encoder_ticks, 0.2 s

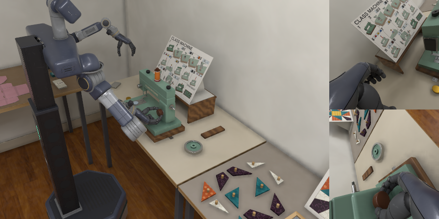R joints 62 49 -138 115 -30 -99 -122, 434 -223 906, 100 0 0, 0 -71 -71, 33, tips 15 23 124, 24 70 125, 7 71 126, -10 43 56, -22 42 51. L joints 71 76 -68 93 90 -75 -11, 504 300 1052, -3 -11 -99, -86 50 -3, 69, tips 15 -5 124, 21 -89 126, 4 -89 126, -13 -89 122, -27 -89 109. Torso joints 596. Base. Camera -303 -1429 1879, 45 70 -56, 84 -54 1
2757,2605,480,3352,1707,926,663,33,15,23,124,24,70,125,7,71,126,-10,43,56,-22,42,51,2853,2912,1275,3105,3069,1192,1928,69,15,-5,124,21,-89,126,4,-89,126,-13,-89,122,-27,-89,109,596,0,0,2048

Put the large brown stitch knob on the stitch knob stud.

2750,2606,496,3343,1715,935,658,18,20,65,106,21,49,118,6,48,117,-10,43,56,-22,42,51,2852,2912,1275,3104,3069,1192,1928,69,15,-5,124,21,-89,126,4,-89,126,-13,-89,122,-27,-88,109,596,0,0,2048
